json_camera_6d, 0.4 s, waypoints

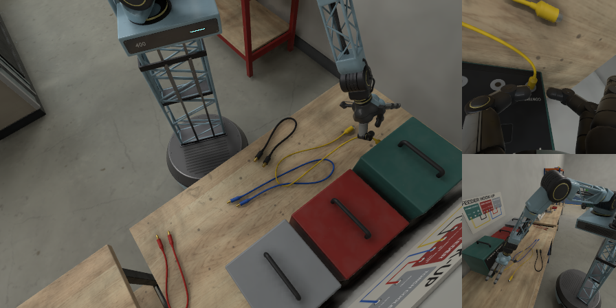R 573 -95 1082, 56 56 61, 59 -78 18, 26, tips 0 -26 157, 30 124 157, 0 23 160, -30 124 157. Base. Camera 1952, -11 -46 -88
{"arm": {"position": [0.573, -0.095, 1.082], "rotation": [-0.580, -0.261, 0.772, 0.594, -0.784, 0.182], "gripper": 0.026, "thumb": [0.000, -0.026, 0.157], "index": [0.030, 0.124, 0.157], "middle": [0.000, 0.023, 0.160], "ring": [-0.030, 0.124, 0.157]}, "base": [0.000, 0.000, 0.000]}

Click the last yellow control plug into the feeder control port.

{"arm": {"position": [0.543, -0.125, 1.089], "rotation": [-0.762, 0.005, 0.648, 0.178, -0.960, 0.217], "gripper": 0.026, "thumb": [0.000, -0.026, 0.157], "index": [0.030, 0.124, 0.158], "middle": [0.000, 0.024, 0.161], "ring": [-0.030, 0.124, 0.158]}, "base": [0.000, 0.000, 0.000]}
